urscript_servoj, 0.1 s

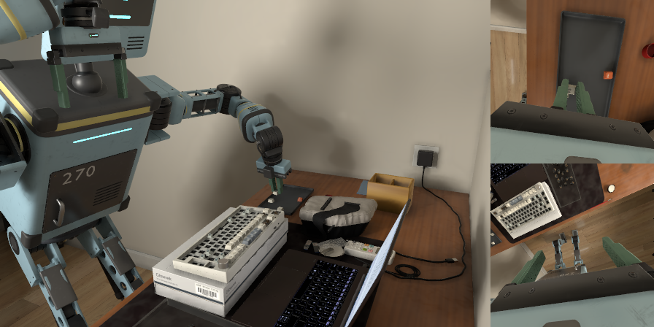R joints 158 32 -78 95 -53 115 -105, 400 -149 1216, 1 0 -100, 0 -100 0, 110. L joints 98 91 -86 119 -112 84 124, 356 531 795, -5 29 -96, 100 5 -3, 16. Torso joints 360. Base. Camera 1073 -561 1319, -59 75 -31, 79 61 -2
servoj([2.7493, 0.5600, -1.3663, 1.6574, -0.9230, 2.0109, -1.8349]) # right
rq_move(0) # right
servoj([1.7112, 1.5943, -1.5008, 2.0700, -1.9532, 1.4732, 2.1621]) # left
rq_move(218) # left
set_torso([0.360])
set_base([0.000, 0.000, 0.0000])

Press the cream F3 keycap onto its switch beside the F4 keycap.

servoj([2.7487, 0.5602, -1.3665, 1.6568, -0.9237, 2.0109, -1.8359]) # right
servoj([1.7513, 1.5590, -1.4266, 2.0809, -1.8569, 1.5404, 1.8642]) # left
rq_move(223) # left
set_base([0.000, 0.000, -0.0003])
